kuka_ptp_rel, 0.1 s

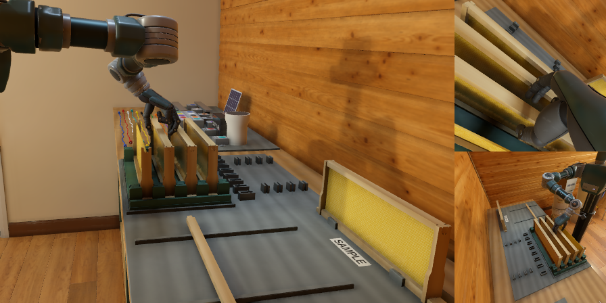R joints 87 9 -105 98 48 -88 110, 527 91 1035, 1 -2 -100, 97 -26 1, 45, tips 15 16 124, 23 77 125, 6 77 125, -10 41 63, -22 40 56. Torso joints 835. Base. Camera 31 -1152 1323, 49 83 -25, 86 -50 3

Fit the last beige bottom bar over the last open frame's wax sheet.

GRIP(45.5)
SET_ring({ring_x 0.0, ring_y -1.0, ring_z 1.3})
SET_little({little_x 0.8, little_y 0.0, little_z 1.1})
